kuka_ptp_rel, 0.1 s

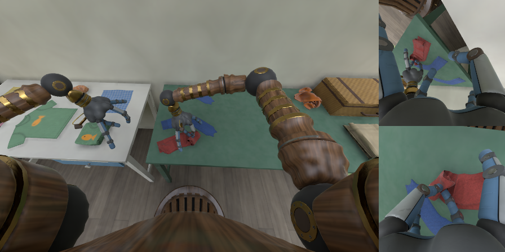R joints 10 84 -109 96 97 -98 30, 502 -7 850, -28 -43 -86, 46 72 -51, 1, tips 0 -10 180, 116 0 177, 0 11 180, -116 0 177. L joints 90 88 -95 125 106 -71 -54, 497 368 988, 4 -43 -90, -8 90 -43, 51, tips 0 35 179, 146 0 157, 0 -35 179, -146 0 158. Torso joints 314. Base. Head 0 56. Camera 107 4 1546, 55 0 -83, 1 -100 0

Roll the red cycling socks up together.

R: PTP_REL {A1 -2.00, A2 -0.39, A3 -0.71, A4 -3.08, A5 0.99, A6 -0.98, A7 -1.04}
R: GRIP(0.0)
L: GRIP(50.8)
